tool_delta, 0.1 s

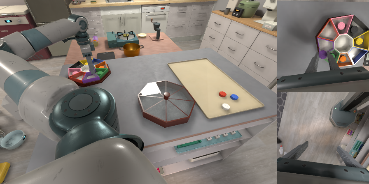R 526 242 -250, 0 100 0, -47 0 88, 128. L -283 446 656, 1 100 -1, -39 1 92, 35. Base. Head 62 44. Camera 537, 0 70 72, 100 0 0

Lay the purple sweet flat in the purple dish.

R500500500 L523517519499501500498 B500500500
